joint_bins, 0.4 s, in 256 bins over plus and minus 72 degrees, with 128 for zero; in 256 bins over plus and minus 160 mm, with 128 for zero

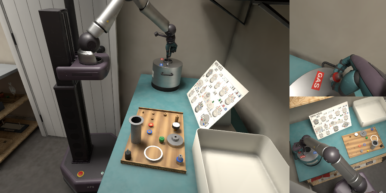R joints -23 43 -6 84 -128 -38 96, 583 280 992, -1 -1 -100, 41 91 -1, 21, tips 15 26 124, 24 63 125, 6 63 125, -10 41 58, -21 39 53. Torso joints 735. Base. Camera 285 -992 1394, 9 85 -51, 100 -8 4

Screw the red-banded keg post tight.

95 128 96 137 126 147 183 18 127 121 130 129 132 129 128 133 130 128 128 128 128 128 128 128 128 128 128
